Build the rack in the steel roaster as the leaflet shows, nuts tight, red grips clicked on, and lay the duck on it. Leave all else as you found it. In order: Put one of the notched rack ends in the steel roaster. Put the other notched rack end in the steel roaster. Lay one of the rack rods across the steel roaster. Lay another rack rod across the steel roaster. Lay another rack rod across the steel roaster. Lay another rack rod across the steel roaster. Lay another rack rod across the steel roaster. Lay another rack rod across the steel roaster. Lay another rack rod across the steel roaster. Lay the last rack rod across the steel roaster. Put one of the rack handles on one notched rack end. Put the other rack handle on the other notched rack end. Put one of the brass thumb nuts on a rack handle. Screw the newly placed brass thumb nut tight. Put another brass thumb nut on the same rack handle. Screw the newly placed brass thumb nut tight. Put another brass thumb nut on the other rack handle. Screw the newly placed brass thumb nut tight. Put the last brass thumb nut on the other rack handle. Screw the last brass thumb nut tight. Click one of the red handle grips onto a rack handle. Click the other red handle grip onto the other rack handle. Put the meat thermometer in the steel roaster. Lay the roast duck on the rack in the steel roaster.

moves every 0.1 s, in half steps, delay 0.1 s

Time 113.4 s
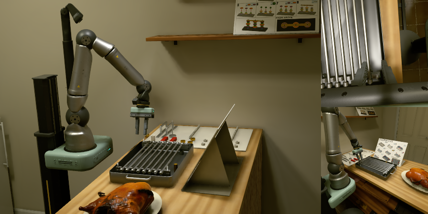C513 R467645727490595469405500530030e408527737

R526506605511502498500
R530506604511502498500
R534504605511502496500
R538504603511502496500
R541506602511504496500
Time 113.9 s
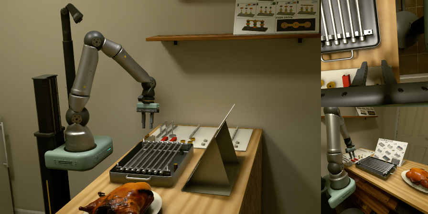C513 R474646756492597478405500532030e417529742

R543506600511502496500
R545504598513502496500
R549504597513502496500
R552504595511502496500
R554504596511502496500e554534529
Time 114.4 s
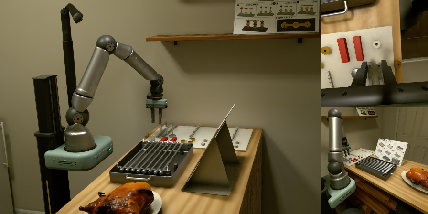C513 R488647787496599490406500535030e431536750

R552504593511502496500e552536529
R551504585509502495500
R543502576507502497500
R532502556507502497500
R521500534
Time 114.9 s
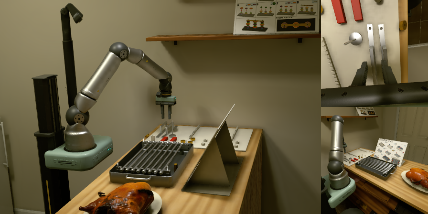C513 R501648812499600498407500537030e444546759

R510500514502500498500
hold
hold
hold
R502520500
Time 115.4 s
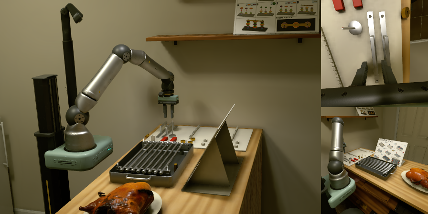C513 R504648817500600500407500537030e446548761

R502540502500498500500
R502546502
R502540500
R502536498
R502532500
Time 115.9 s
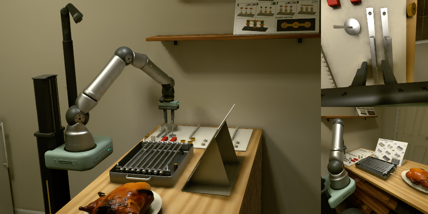C513 R504657817500600500407500536030e449551763

R500518500
hold
hold
R500500500500500500470
hold
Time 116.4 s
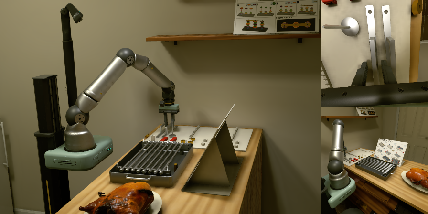C513 R505662817500600500407500537030e451553764

hold
hold
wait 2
R500472500
R498442498
R491422482500496500500e471464469
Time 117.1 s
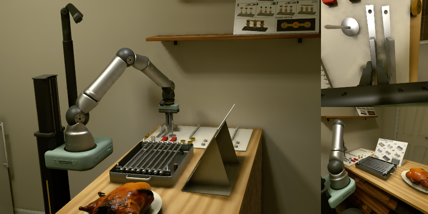C513 R505659817500600500407500537009e450552764

R483418465500492500500
R473434439500480500500
R464456421500468500500
R458474408500466500500
R455484404500466502500
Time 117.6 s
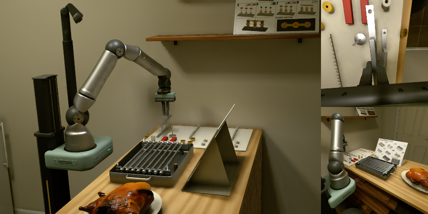C513 R500642807500600500403500525009e438540752

R455486404500466502500
R455486402500466502500
R455486402500466500500
R457486400498466500500
R461486399498466500500
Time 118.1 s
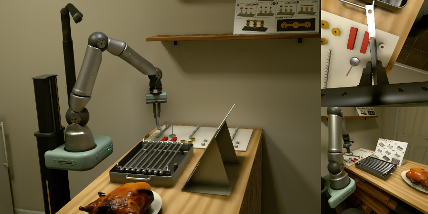C513 R486637777500600501401500489009e419530740

R463486399500466502500
R466486397500466502500
R468486398498466500500
R472486396498466500500
R476486395500464500500
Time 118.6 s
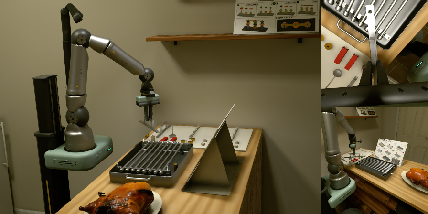C513 R476633748500600501409500458009e400525737

R477486393500464502500
R478486395498466502500
R482486394498466500500
R485486392498466500500
R487486393498466500500
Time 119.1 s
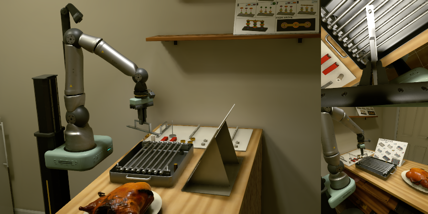C513 R470629719500600501428500430009e393525736

R489486393498466500500
R489486393500466502500
R489486393500466502500
R490488399498468500500
R490488411498472500500
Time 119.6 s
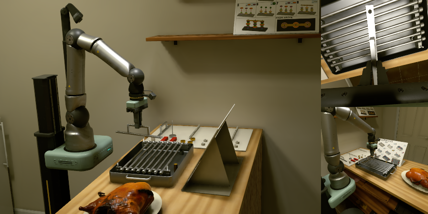C513 R466626689499600501455500411009e398525730

R493490432498478500500
R497494453500486500500
R500496478500492500500
hold
R500500500
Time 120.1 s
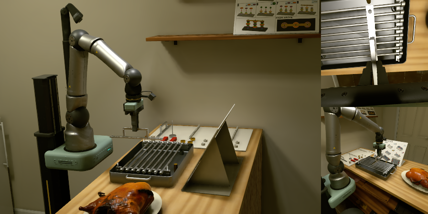C513 R464624672500600500471500404009e402526725

R500500500
R500502498
R505508483
R510518461
R515528442
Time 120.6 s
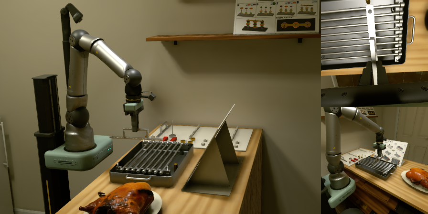C513 R465624671500600500472500404009e404527724

R517534430
R520536426e541524444
R520536428
R513538443
R510542463498500498500
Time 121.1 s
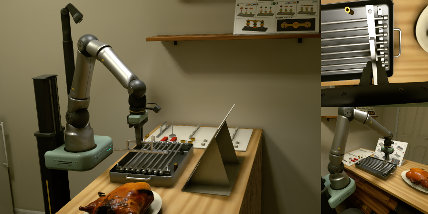C513 R470634652499600501471500404009e415532710

R505540483
R503534492
R500520498
R500506500
hold
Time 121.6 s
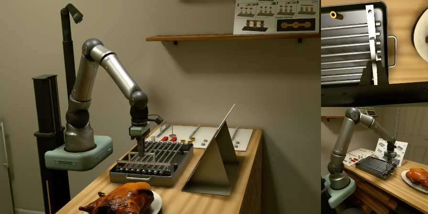C513 R471643647500600500472500404009e420536704

hold
hold
R500504502
R500508500
R500510500
R500508500
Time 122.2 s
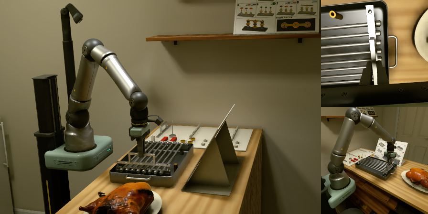C513 R471644647500600500472500404009e421536704

R500508500
R500508500
R500510500
R500508502
R500508500
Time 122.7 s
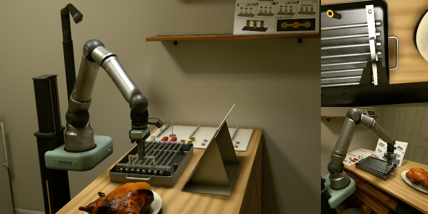C513 R471647647500600500471500404009e422537703

R500508500
R500508500
R500508500
R500508500
hold
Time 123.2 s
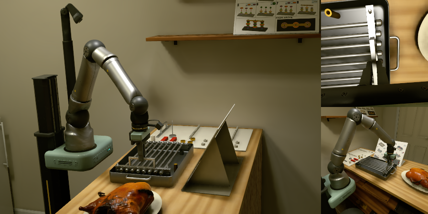C513 R471649647500600500472500404009e422537702

hold
R500500500
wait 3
R500500500500500500517
hold
hold
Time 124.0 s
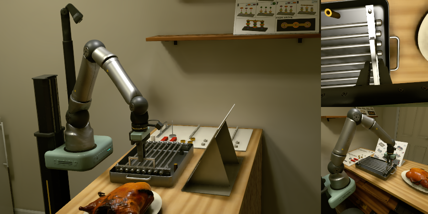C513 R471649647500600500472500404026e422537702

hold
R500492500
R500470500
R502452514500496500500
R507452546500488500500
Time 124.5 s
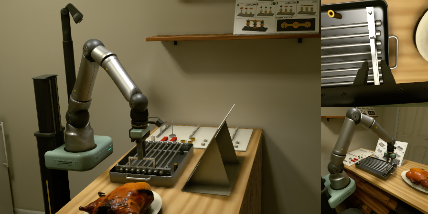C513 R471644647500600500472500404026e421537703

R512466577500482500504
R513486595500476500500
R514502603500474500500
R516508606500474500500
R515508608500474500500
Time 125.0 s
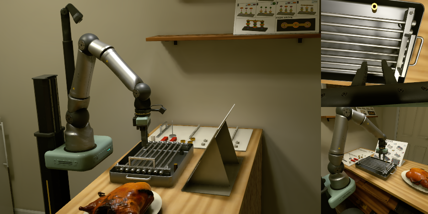C513 R475639671500600499492500400030e414531715

R514506605502472500500
R516506606502472500500
R516508606500474500500
R516508606500474500500
R516506606502474500500
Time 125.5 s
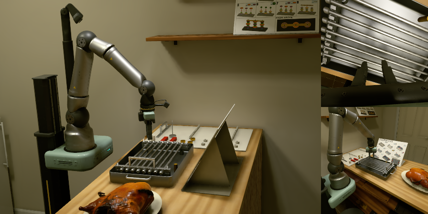C513 R479641701500600499518499402030e410528725

R516506606502474500500
R516506606500474500500
R514506605500474500500
R516508606500472500500
R516508606502472500500
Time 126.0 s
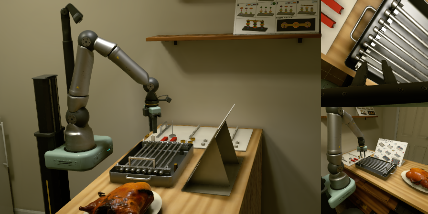C513 R483643730500600499543499410030e411528731

R516506606502474500500
R516506606500474500500
R516508606500474500500
R516506606500472500500
R514506605502472500500
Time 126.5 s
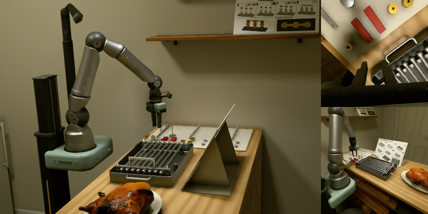C513 R487645760500600499565499424030e419530735

R516508606502474500500
R516508606500474500500
R515506608500474498500
R516506606500474498500
R516506606502474500500
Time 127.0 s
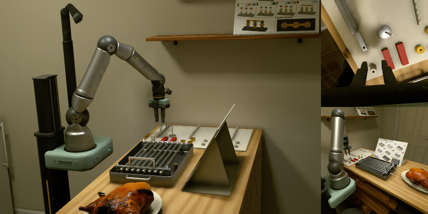C513 R491646790500600499582499443030e432535743

R514506605502474500500
R515506600500474500500
R512506587500478500500
R509506568500482498500
R505502543500488498500
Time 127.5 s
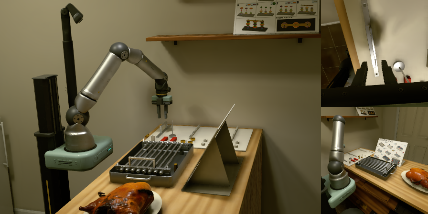C513 R495648817500600499593500463030e444545755

R502502525502494500500
R502500511
hold
R500500500
hold
R500508500
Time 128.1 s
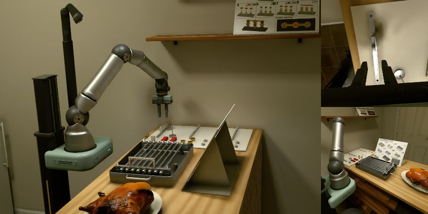C513 R496648822500600500595500468030e446547758

R500526500500498500500
R502542498
R502544498
R500540500
R498536502
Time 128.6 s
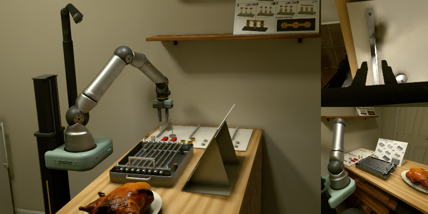C513 R496656821500600500595500468030e449550760

R500526500
R500514500
hold
hold
R500498498498500500470
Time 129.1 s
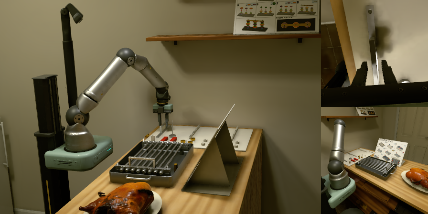C513 R496662822500600500595500468030e451552761

hold
hold
hold
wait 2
R500476498
R499452492500504500500
